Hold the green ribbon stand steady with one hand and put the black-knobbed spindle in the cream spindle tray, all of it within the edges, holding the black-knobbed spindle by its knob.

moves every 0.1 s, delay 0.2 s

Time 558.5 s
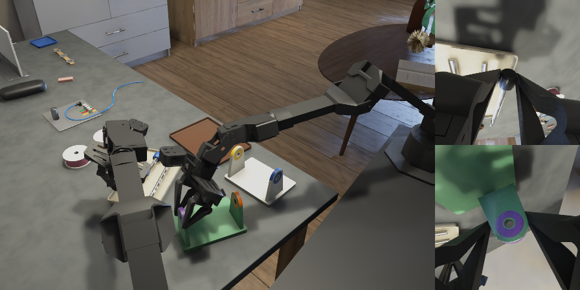C537 R477653390446573457538476411050 L437662423479595523408473528023

hold
L501484506
L501486506
L503492505503501502500
L504499504
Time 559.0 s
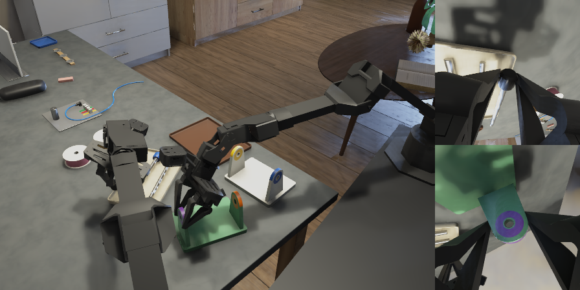C537 R477653390446573457538476411050 L436663423478595523408472528023

L505504504502500502500
L504505505503499503500
L503504506
L502503505
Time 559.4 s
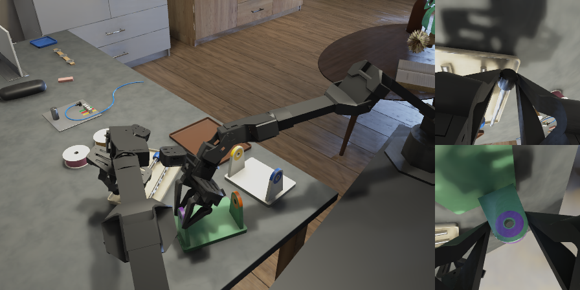C537 R477653390446573457538476411050 L437667423477595523409471529023

L501499505
hold
hold
hold
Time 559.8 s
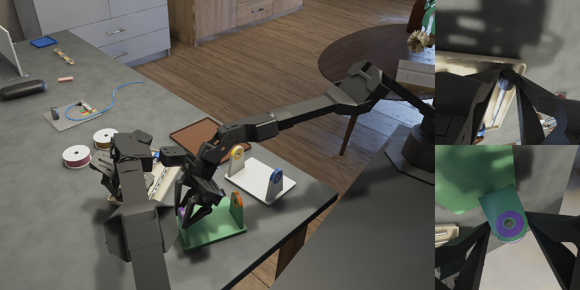C537 R477653390446573457538476411050 L437670423476594523409470528023

hold
R499485495498500501516 L500487505503500501510
L500483505503500501506
L500482505
R497483496 L501481505
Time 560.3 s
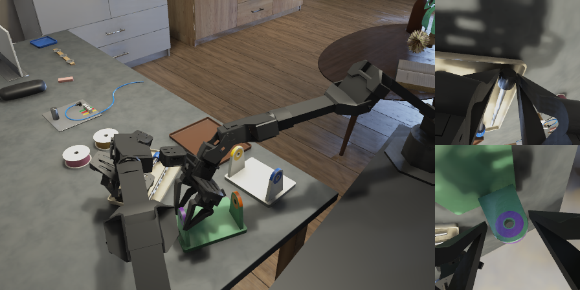C537 R477653390447573457538475411066 L437671423475594523409469528032

R497479496499500504500 L501477506504500501500
R498474497 L501472507
R501468500 L502461508506500502500
R505460504 L504449508
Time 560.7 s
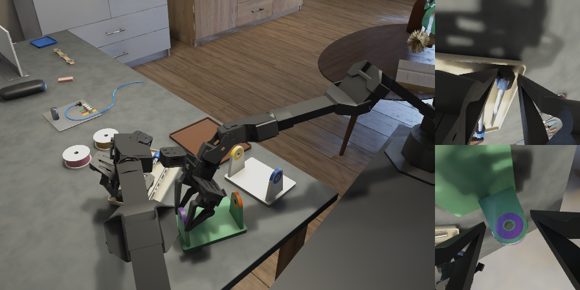C537 R478654389447573457538475411066 L437671423476594522409470528029

R509447508498501505500 L506434506
R511435512 L509424502
R512428516 L510417497
R513427518498501505500 L510418491
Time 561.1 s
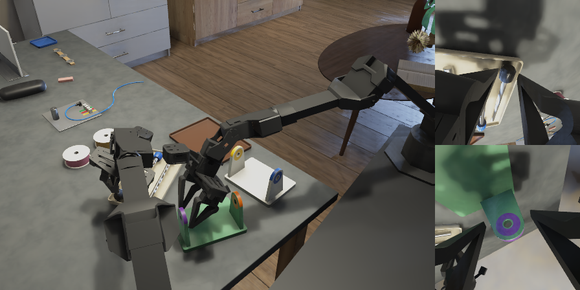C537 R481650390448574457537475411066 L438665422476595522409470528029

R513431517 L510427486505500501500
R512436515 L509435484
R509445511 L507446485
R507453508 L505454488504500501500
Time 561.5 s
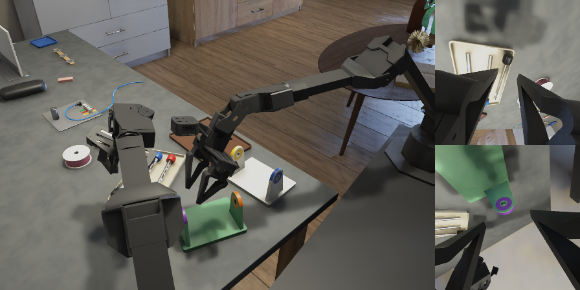C537 R485636395447573457537475411066 L441648419475594524409469528029

R504461506 L504462492
R502467505 L503468495
R501470505
hold
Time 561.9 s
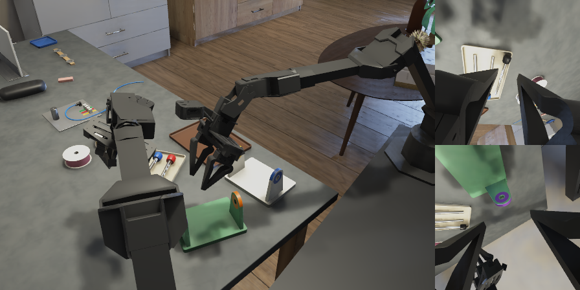C537 R487630396448574457538475411066 L442642415475594523409469527029

hold
hold
hold
hold
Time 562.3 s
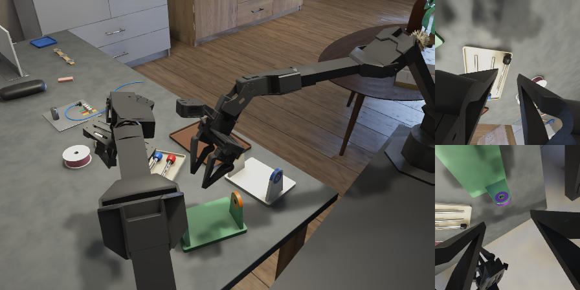C537 R488629396448574457538475411066 L442641414475594523409469528029

hold
R499474504
hold
hold
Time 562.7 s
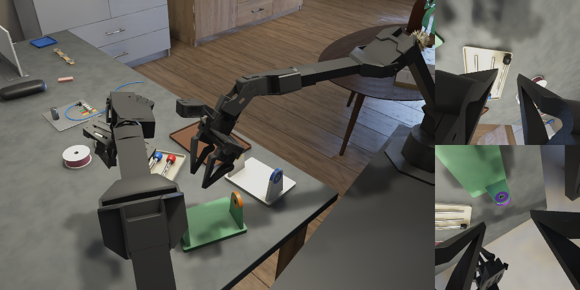C537 R488629396448574457538475411066 L442641414475594523409469528029

hold
hold
hold
hold
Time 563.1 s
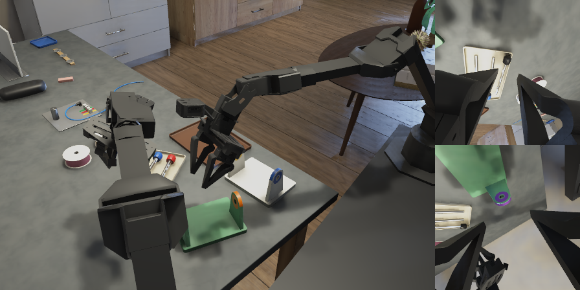C537 R488629396448574457538475411066 L442641414475594523409469528029

done
